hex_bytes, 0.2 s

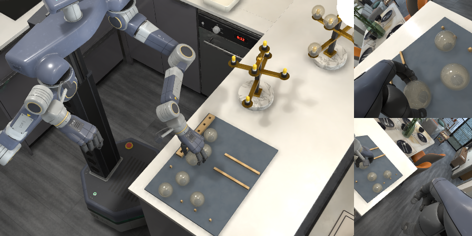R -372 1204 799, 0 100 0, 94 0 -35, 24, tips 15 20 125, 15 74 126, 6 44 75, -10 40 66, -21 40 59. L -51 1532 933, 0 100 0, -81 0 59, 54, tips 15 -11 124, 24 -80 125, 7 -80 125, -10 -42 56, -22 -42 51. Base. Camera 1614, -6 80 59, 100 8 0

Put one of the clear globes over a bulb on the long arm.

800800800800800800C078008008008008008008008008008008008008008008006E381263780080080096B800800800800800800800800800800800800800800800800800800
